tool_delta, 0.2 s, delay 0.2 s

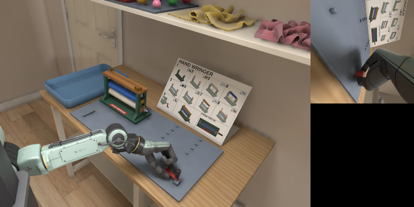R 94 684 540, 53 70 -48, 69 -2 73, 0, tips 19 43 147, 22 68 149, 8 52 84, -13 48 75. Base. Camera 713, 3 56 83, 100 -6 0

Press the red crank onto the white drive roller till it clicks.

R499500499t505528488i505473487m500500493r500501496 B500500500
